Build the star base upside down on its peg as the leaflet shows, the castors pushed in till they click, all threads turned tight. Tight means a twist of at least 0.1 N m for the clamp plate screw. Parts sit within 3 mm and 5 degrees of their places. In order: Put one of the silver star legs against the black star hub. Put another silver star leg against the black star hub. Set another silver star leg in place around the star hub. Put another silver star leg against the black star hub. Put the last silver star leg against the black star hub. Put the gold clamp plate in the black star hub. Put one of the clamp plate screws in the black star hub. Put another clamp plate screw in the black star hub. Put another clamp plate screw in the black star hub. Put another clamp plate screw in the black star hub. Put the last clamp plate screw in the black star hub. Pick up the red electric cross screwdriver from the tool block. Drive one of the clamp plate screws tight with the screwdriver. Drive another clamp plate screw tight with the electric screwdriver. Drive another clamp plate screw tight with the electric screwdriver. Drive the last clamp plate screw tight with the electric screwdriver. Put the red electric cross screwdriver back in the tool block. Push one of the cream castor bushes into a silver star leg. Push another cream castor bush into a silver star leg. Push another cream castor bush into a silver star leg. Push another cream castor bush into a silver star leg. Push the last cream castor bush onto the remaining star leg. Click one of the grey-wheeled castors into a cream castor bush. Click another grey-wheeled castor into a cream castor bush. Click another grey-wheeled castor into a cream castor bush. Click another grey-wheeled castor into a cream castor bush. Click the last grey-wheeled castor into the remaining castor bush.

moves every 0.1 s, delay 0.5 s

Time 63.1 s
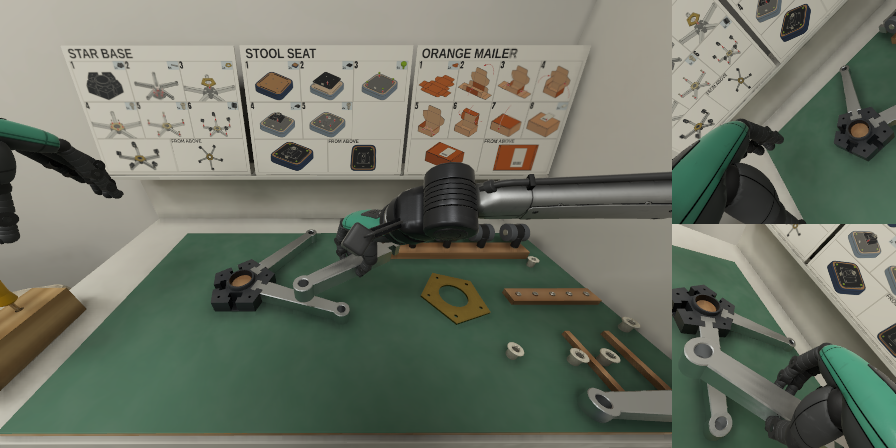C533 R504574328491599512443485581025t515525624i524565625m506565625r490542556l478542551e602516272 L409540317500600500480500402096t515512623i521394624m504394625r487393622l472396602e372536229 E500520

R460499486500481500500
R460499486500481500500e471508516
R460499485500481501500e471510515
R460499485499481501500e468514515
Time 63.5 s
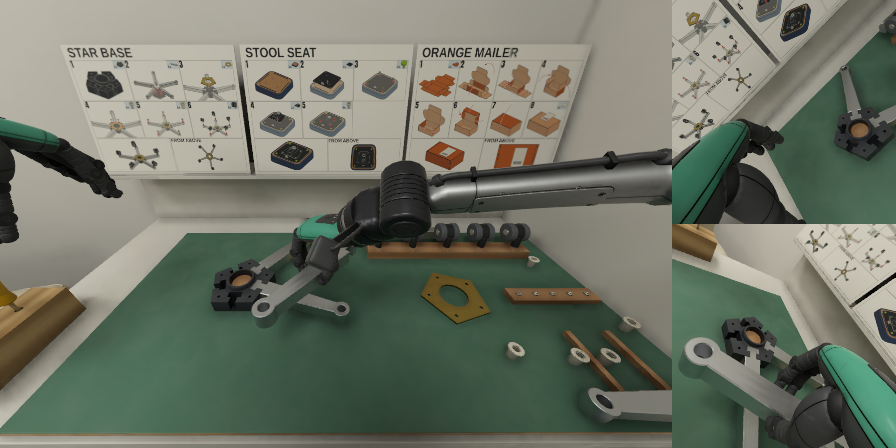C533 R487574322488599509423485562025t515525624i524565625m506565625r490542556l478542551e592514279 L409540317500600500480500402096t515512623i521394624m504394625r487393622l472396602e372535229 E500520

R461500485500482501500
R463507486500482501500
R466516487500484500500i498489497m500490497r500501500
R476525491500489500500
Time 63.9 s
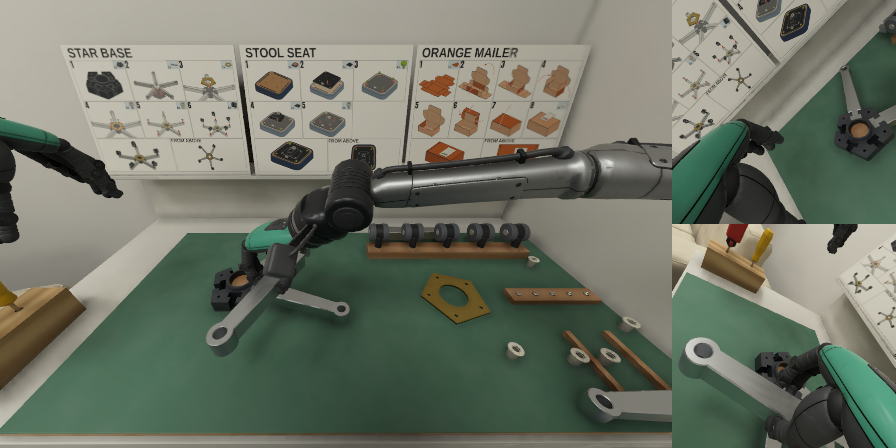C533 R469574315486599505408486538025t515525624i524565625m506565625r490542556l478542551e580517286 L409540317500600500480500402096t515512623i521394624m504394625r487393622l472396602e372535229 E500520

R486529495500494501500e486519504
R495530498500497501500e494515502
R500526499
R501516499
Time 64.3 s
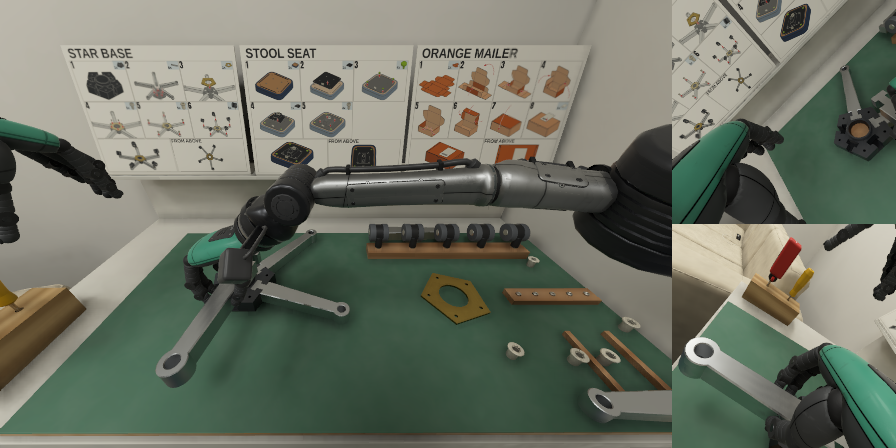C533 R452575309485599500402485511025t515525624i524565625m506565625r490542556l478542551e566525292 L409540317500600500480500402096t515512623i521394624m504394625r487393622l472396602e372536229 E500520

R501505499
hold
hold
R500502501501500500500
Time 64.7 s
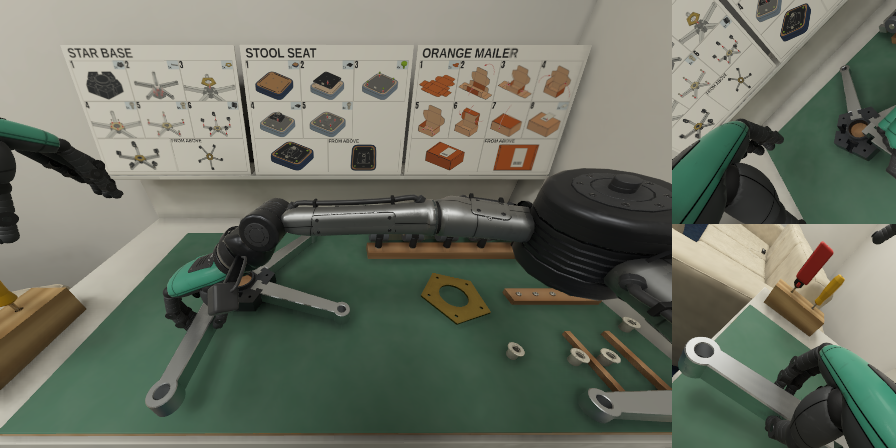C533 R445587306485599498401485499025t515526624i524565626m507566626r490543556l478542551e558534294 L409540317500600500480500402096t515512623i521394624m504394625r487393622l472396602e372536229 E500520

R499505501502500501500
R500507501
R500506500
R500506500
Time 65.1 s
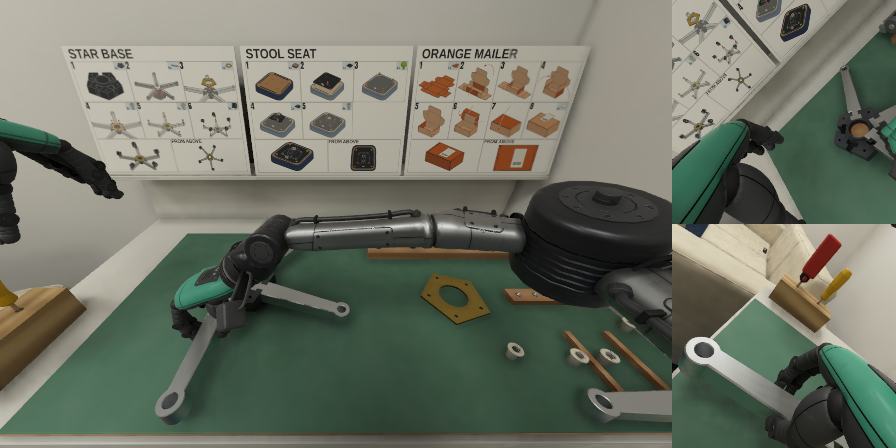C533 R445592306485599498401485499025t515526624i524565626m507566626r490543556l478542551e558536294 L409540317500600500480500402096t515512623i521394624m504394625r487393622l472396602e372536229 E500520

R500506499
R501508500
R501510500
R500512499
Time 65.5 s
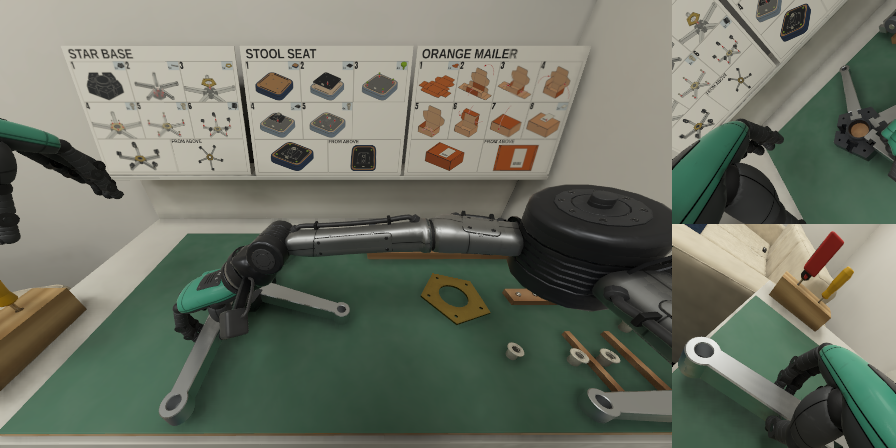C533 R445595307484599500401484499025t515526624i524565626m507566626r490543556l478542551e558537294 L409540317500600500480500402096t515512623i521394624m504394625r487393622l472396602e372536229 E500520

R500511499
R500506499e499501500
R500501500e499499500
Re499500500
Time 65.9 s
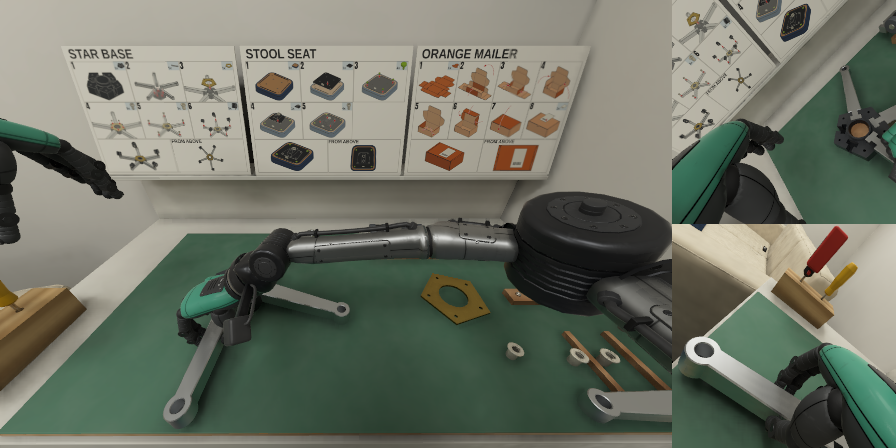C533 R445598307484599500401484499025t515526624i524565626m507566626r490543556l478542551e558539295 L409540317500600500480500402096t515512623i521394624m504394625r487393622l472396602e372536229 E500520

hold
R500502500t501517495i499492497m499492497
Rt500506499i500497499m500497499
Rt500499500i500501500m500501500
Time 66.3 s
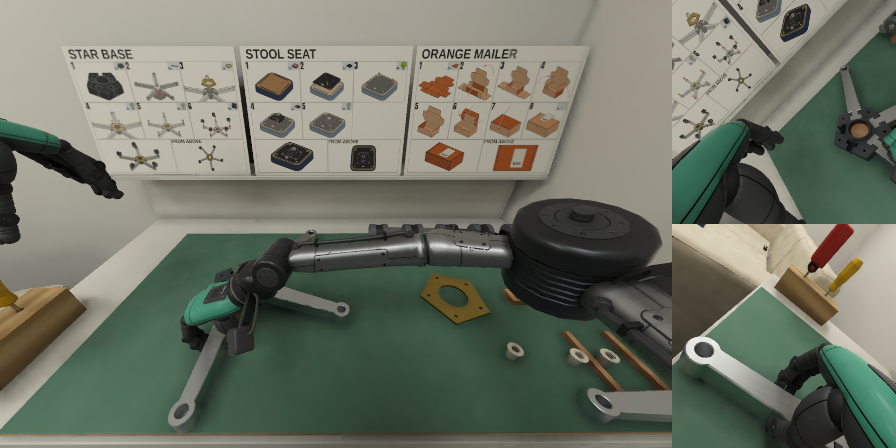C533 R444602307484599500401484499025t515525624i524565625m507566626r490543556l478542551e557541295 L409540317500600500480500402096t515512623i521394624m504394625r487393622l472396602e372536229 E500520

Rt500499500i500501500
Rt500498500i500502500m500502500
Rt500498500i500502500m500502500
Rt500495500i500507500m500507500r500499501l500499501
Rt500493500i500509500m500509500r500499502l500500503
Rt500495500m500507499r500498506l500499504
Rt500498500r500499504l501498506
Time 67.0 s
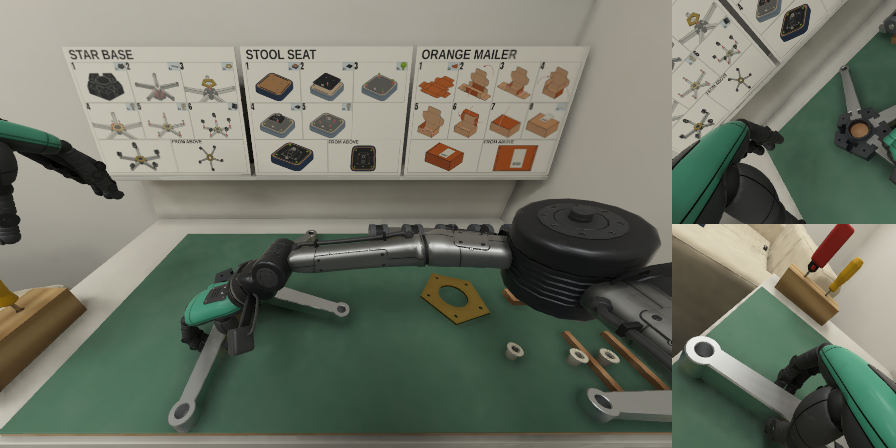C533 R444602307484599500401484499028t515523624i524566625m507567626r490543556l478542551e557541295 L409540317500600500480500402096t515512623i521394624m504394625r487393622l472396602e372536229 E500520

Rr500497504
Rr500498503l500499502
R501498500r500499503l500500502
R501491500
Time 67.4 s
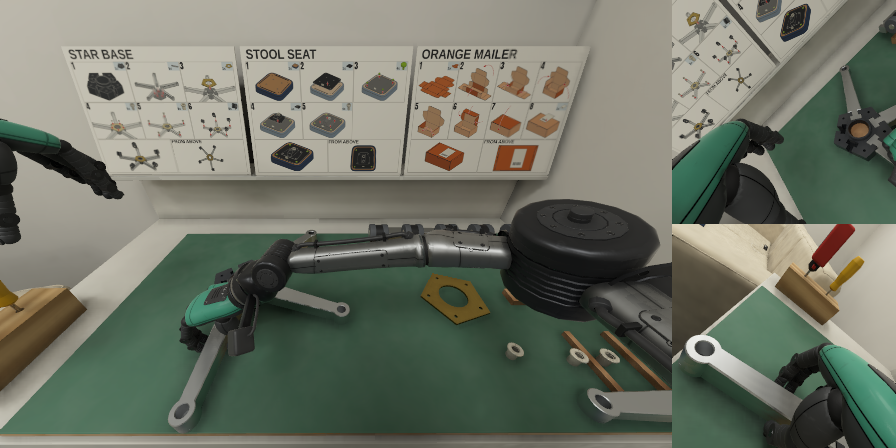C533 R444602307484599500401484499039t515519624i524573625m507573626r490542557l478542552e557541295 L409540317500600500480500402096t515512623i521394624m504394625r487393622l472396602e372536229 E500520

R500483500
R500477500r500501501
R500476500r500501501l501499501e501488500
R500484500r500501501e500491500
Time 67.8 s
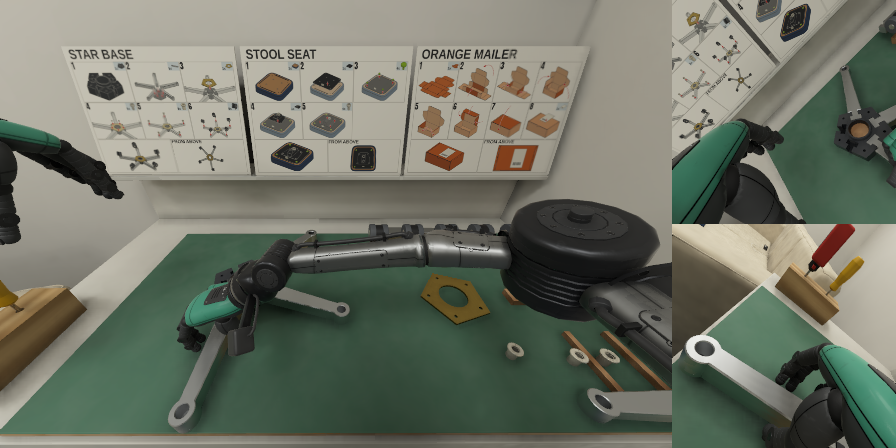C533 R444602307484599500401484499044t515517624i524576625m507576625r490539562l478540557e557541295 L409540317500600500480500402096t515512623i521394624m504394625r487393622l472396602e372536229 E500520

Rr500500501e500497500
hold
hold
hold
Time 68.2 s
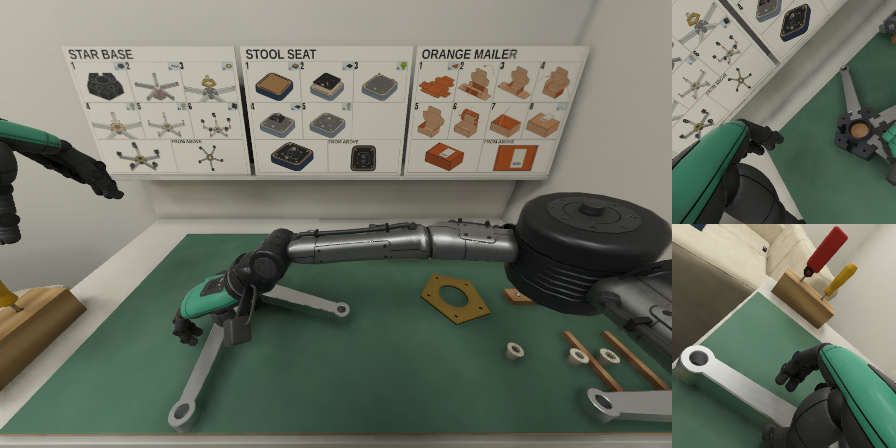C533 R445596307484599500401484499044t515517624i524576625m507576625r490540564l478540559e558538295 L409540317500600500480500402096t515512623i521394624m504394625r487393622l472396602e372536229 E500520

R515500504500503500500
R531500509500508499500
R543500513499511499500e537486493
R548500515499512499500e540485490
R550500515499512498500e541487487
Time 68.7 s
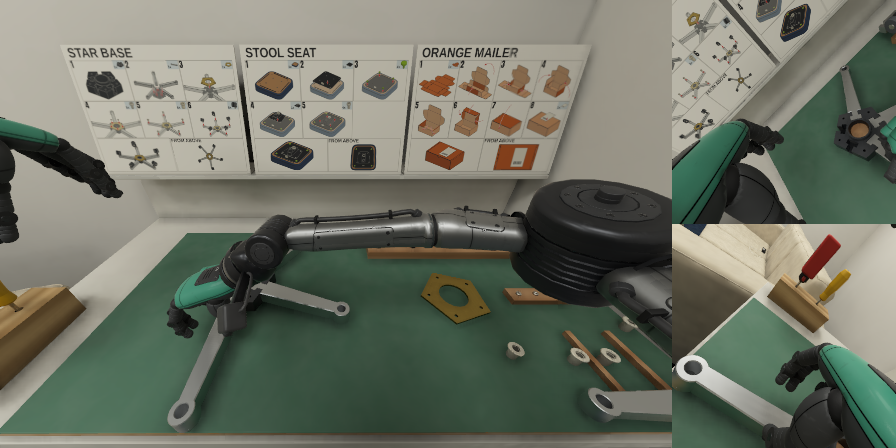C533 R445592306484599500401484499044t515517624i524576625m507576625r490540566l479539560e558536294 L409540317500600500480500402096t515512623i521394624m504394625r487393622l472396602e372535229 E500520

R550500515499513498500
R550499515499513498500
R550500515499513498500
R550500514500513498500e535495479
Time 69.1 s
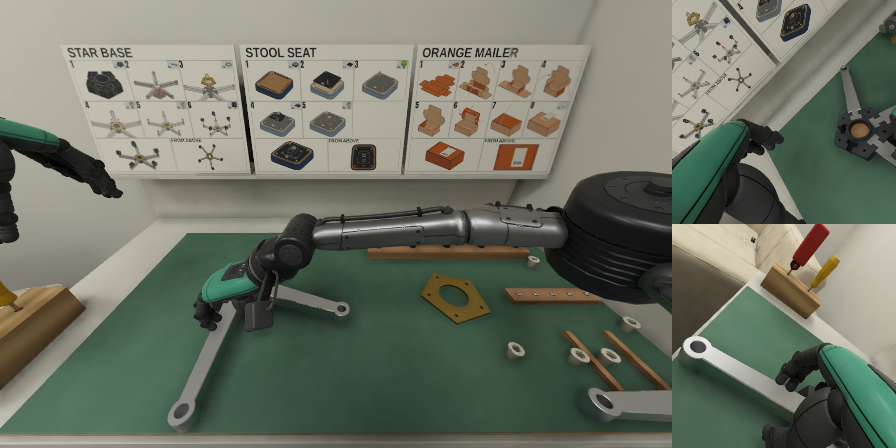C533 R456592310485599501402485509044t515517624i524576625m507576625r490540566l479539560e568532293 L409540317501600500480500402096t515512623i521394624m504394625r487393622l472396602e372535229 E500520

R551501513500513498500e533495477
R551500511499513498500e532498475
R551499509499513498500e531500473
R552500507499513498500e530503471
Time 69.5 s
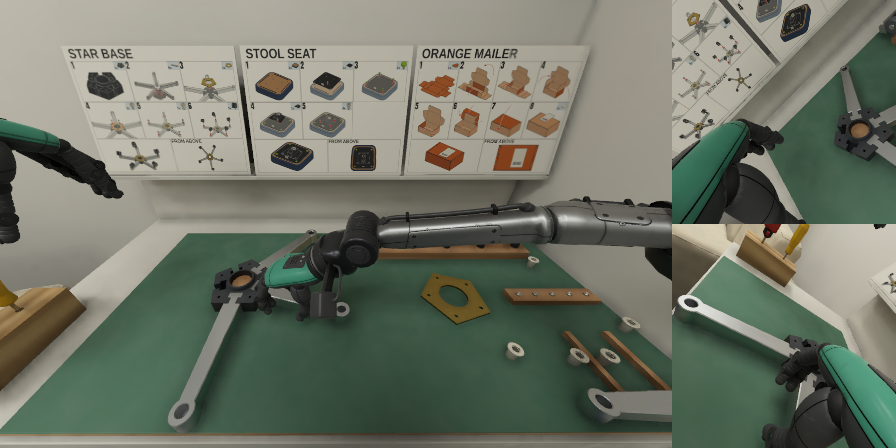C533 R478592317487599503405487528044t515517624i524576625m507576625r490540566l479539560e586529287 L409540317501600500480500402096t515512623i521394624m504394625r487393622l472396602e372536229 E500520

R552501504499513498500e530506468
R552500501499513499500e528505465
R552500498499514499500
R552500495499514498500
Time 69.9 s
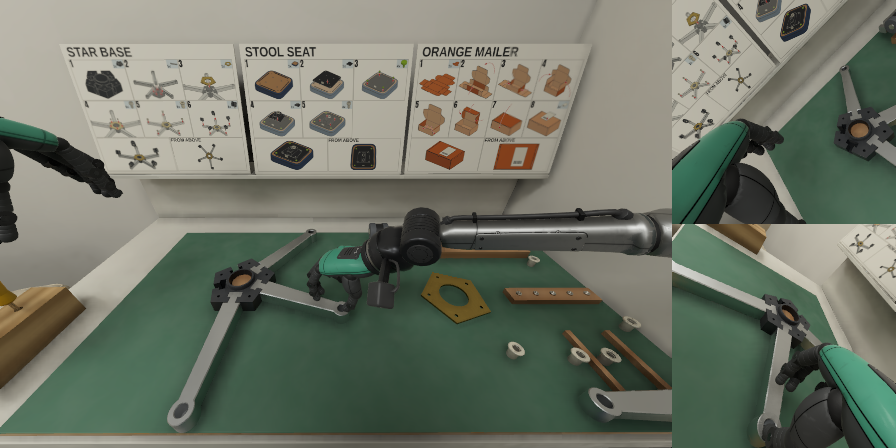C533 R500592323489599504412489546044t515517624i524576625m507576625r490540566l479539560e602527276 L409540317501600500480500402096t515512623i521394624m504394625r487393622l472396602e372535229 E500520

R551500493498513498500
R551500490498513498500
R550499487499513498500
R550499485499513499500
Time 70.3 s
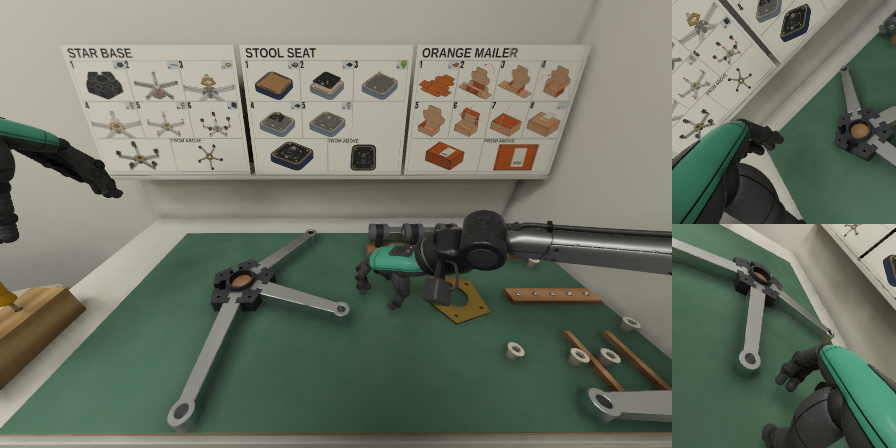C533 R523592325492600505423490563044t515517624i524576625m507576625r490540566l479539560e615529262 L409540317501600500480500402096t515512623i521394624m504394625r487393622l472396602e372535229 E500520

R549500482499513499500
R548500479498513498500
R547500477498512498500e498524450
R547500476498512499500e493527452
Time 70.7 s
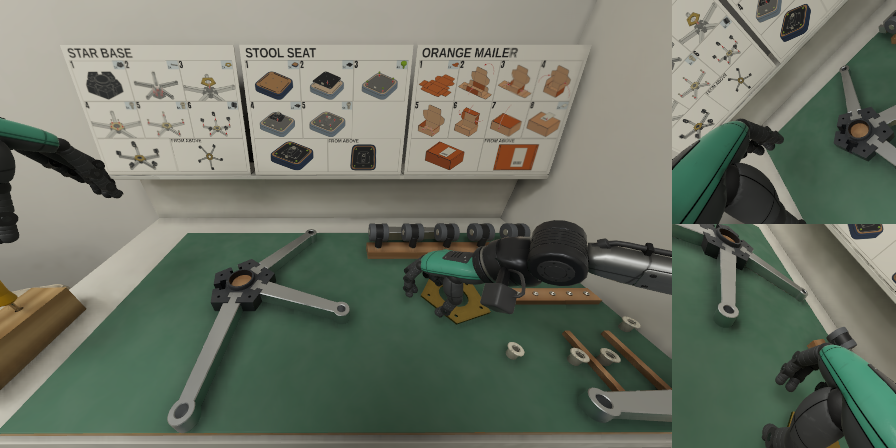C533 R545593322494600505437493578044t515517624i524576625m507576625r490540566l479539560e625535244 L409540317501600500480500402096t515512623i521394624m504394625r487393622l472396602e372536229 E500520

R546500475498512499500
R546500474498512499500
R546499473498512499500
R546499473498512499500e482515462
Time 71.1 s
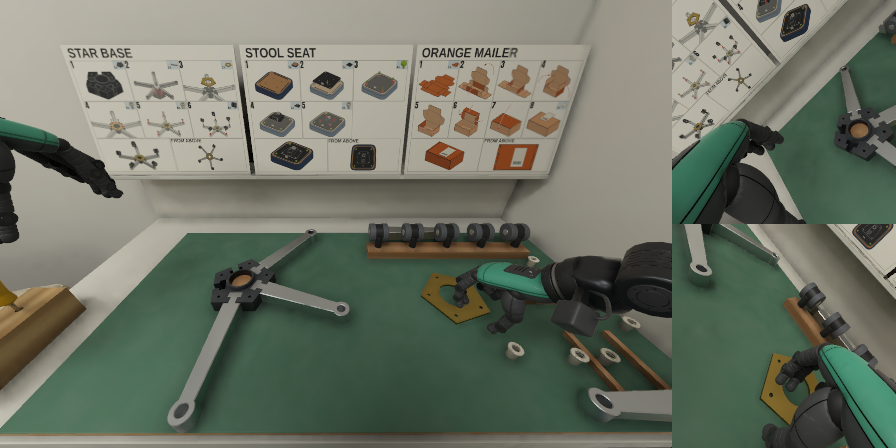C533 R566593315496600505454494588044t515517624i524576625m507576625r490540566l479539560e628544222 L409540317501600500480500402096t515512623i521394624m504394625r487393622l472396602e372536229 E500520

R546500474498511498500e482513467
R546500474499511498500e481511471
R545500474498512499500e483507475
R540499477498511499500e486505480
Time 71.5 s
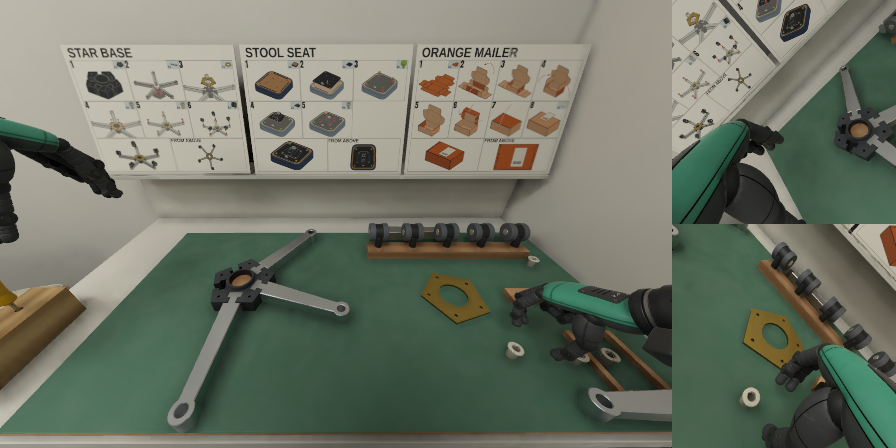C533 R586593304497600503471496596044t515517624i524576625m507576625r490540566l479539560e624555201 L409540317500600500480500402096t515512623i521394624m504394625r487393622l472396602e372535229 E500520

R531499482499508499500
R518500490
R506500497499501500500
hold
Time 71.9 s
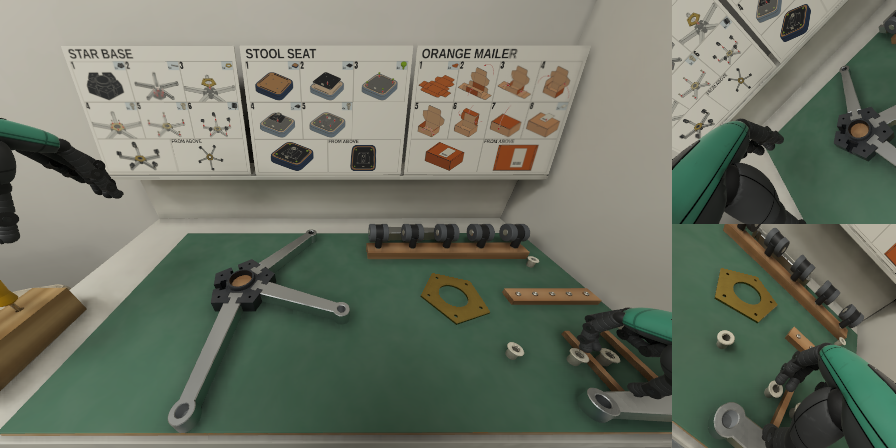C533 R606593293499600502488498599044t515517624i524576625m507576625r490540566l479539560e616561185 L409540317500600500480500402096t515512623i521394624m504394625r487393622l472396602e372536229 E500520

hold
R500506501
R499512501
R499514500500501500500
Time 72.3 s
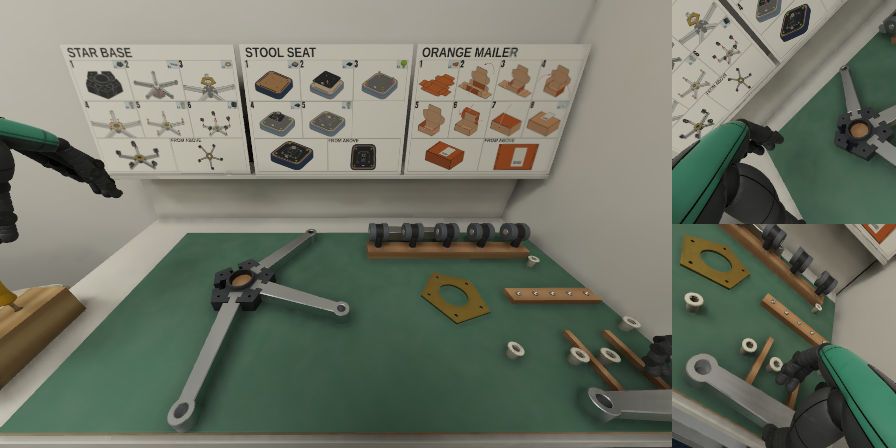C533 R620593285500600501500499600044t515517624i524576625m507576625r490540566l479539560e611562179 L409539317500600500480500402096t515512623i521394624m504394625r487393622l472396602e372535229 E500520

R500513500
R500512500e497505498
R500510500
R500506500
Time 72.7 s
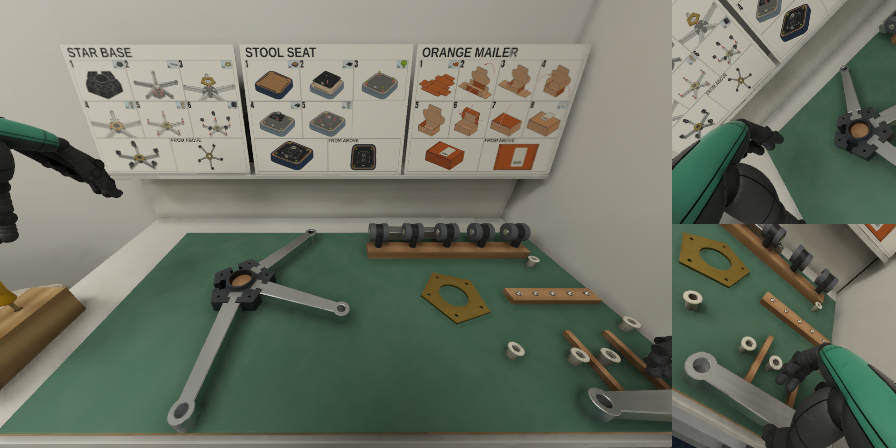C533 R620594285500600500500500600044t515517624i524576625m507576625r490540566l479539560e611562179 L409539317500600500480500402096t515512623i521394624m504394625r487393622l472396602e372535229 E500520

hold
hold
hold
Rt500505500i500495500m500495500
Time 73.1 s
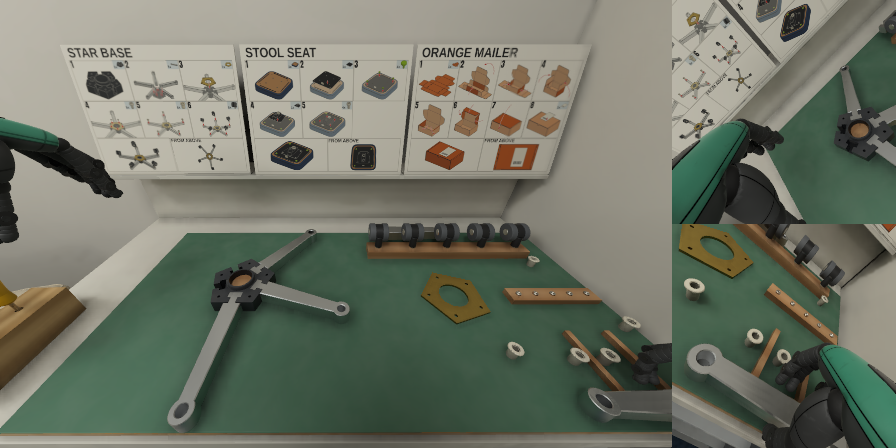C533 R620600285499600500501500600044t515517624i524576625m507576625r490540566l479539560e610563178 L409540317500600500480500402096t515512623i521394624m504394625r487393622l472396602e372536229 E500520

hold
Rt500505500i500495500
Rt500504500i500495500m500495500
Rt500504500i500495500
Rt500504500i500495500m500495500
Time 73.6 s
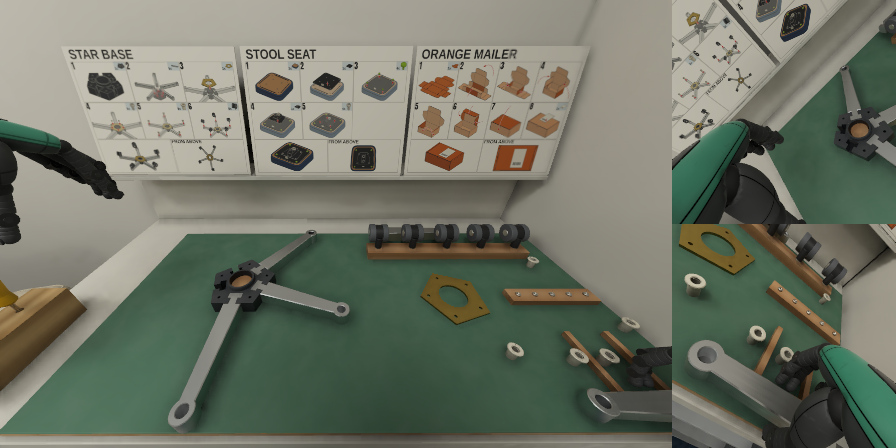C533 R620602286500600500501500600044t515517624i524576625m507576625r490540566l479539560e610563178 L409540317500600500480500402096t515512623i521394624m504394625r487393622l472396602e372536229 E500520

Rt500504500i500495500m500495500
Rt500499500i500495500m500495500
Rt500505499i499498499m499498499
R500500499t501513497i499495498m499495498r500501498l500500498
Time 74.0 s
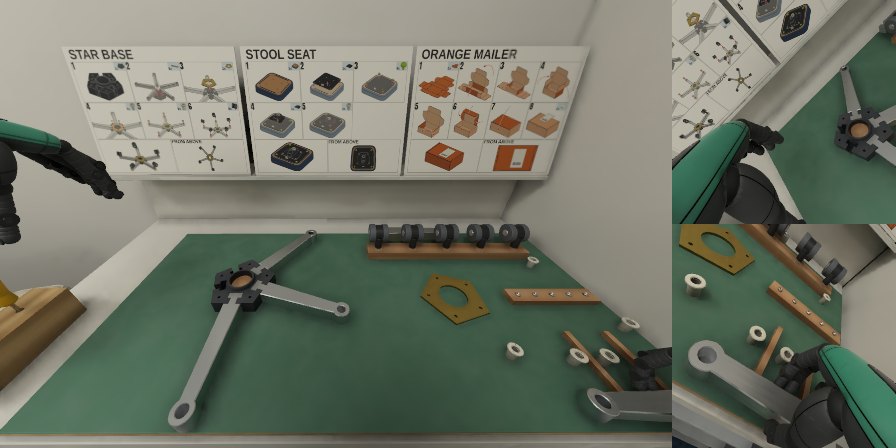C533 R620602286500600500501500600033t515522624i524570625m507571625r490540566l479539560e610563178 L409540317500600500480500402096t515512623i521394624m504394625r487393622l472396602e372536229 E500520

Rt502522493i499492497m499493496r500500497l500500497
Rt502522493i499491497m500492496l501500497
R500495500i499489497m500490496r500500497l501500497
R500487500r500500497
R500478500t501520494l500500498
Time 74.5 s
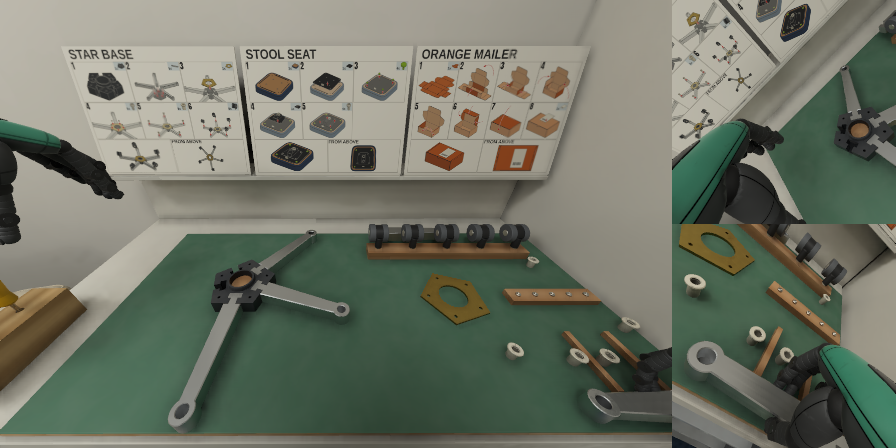C533 R620601286500600500501500600027t515524625i524565626m507566626r490540566l479539560e610563178 L409540317500600500480500402096t515512623i521394624m504394625r487393622l472396602e372536229 E500520

R500470500i498489497r500500497l500500498e504499504
R500474500
R500487500t502520494r499501497l500501498
hold
